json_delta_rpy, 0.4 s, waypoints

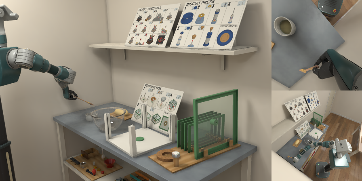R 673 -76 145, 80 -35 -49, -44 20 -87, 0, tips 15 38 124, 17 53 125, 7 45 63, -10 43 56, -22 41 51. Base. Camera -1247 -1381 710, 90 36 -23, 36 -93 -5

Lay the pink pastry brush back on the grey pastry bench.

{"arm": {"position": {"x": -0.2, "y": -0.2, "z": -6.2}, "rotation": {"roll": 0.2, "pitch": 0.0, "yaw": 0.0}, "thumb": {"thumb_x": 1.5, "thumb_y": 11.6, "thumb_z": -4.1}, "index": {"index_x": 1.8, "index_y": -10.9, "index_z": -4.1}, "middle": {"middle_x": -0.1, "middle_y": -1.1, "middle_z": 1.3}, "ring": {"ring_x": -0.3, "ring_y": -0.6, "ring_z": 0.1}, "little": {"little_x": 0.7, "little_y": -0.9, "little_z": 0.7}}, "base": {"forward": 0.1, "left": 0.3, "turn_left": 0.0}}
